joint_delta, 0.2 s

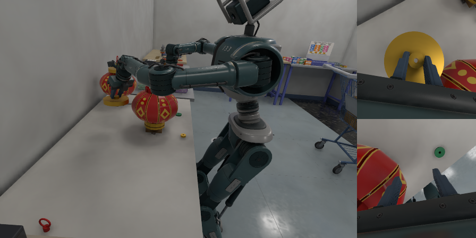R joints 89 75 -92 128 -92 88 88, 345 -294 973, 0 1 -100, -57 -82 0, 64. L joints 81 10 -84 70 70 -60 17, 603 -64 971, 38 -37 -85, -70 -71 -1, 29. Torso joints 419. Base. Camera 313 933 1319, -3 -91 -41, -100 -1 8

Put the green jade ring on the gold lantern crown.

R462543481506455458578500 L523514526534548464437487
